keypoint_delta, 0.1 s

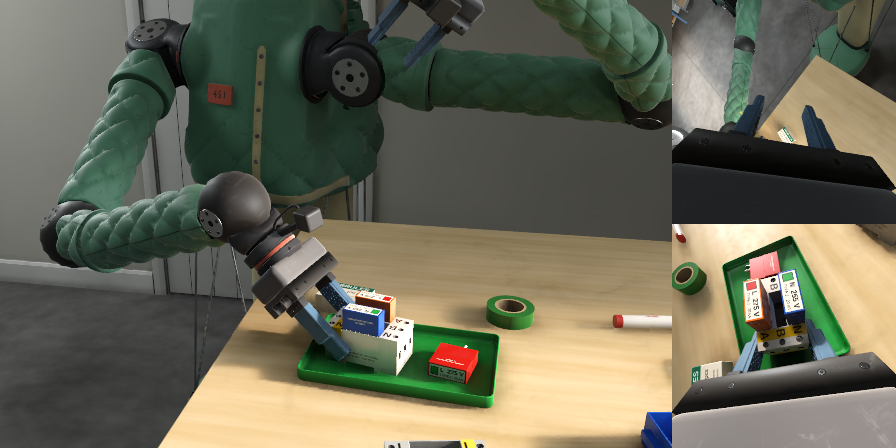R 15 423 740, 67 67 -31, -42 0 -91, 54. L 81 115 1001, -58 75 33, 81 51 27, 54. Camera 449, 0 35 94, 100 0 0

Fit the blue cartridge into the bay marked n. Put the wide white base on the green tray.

R501500500505500514493500488 L500500500
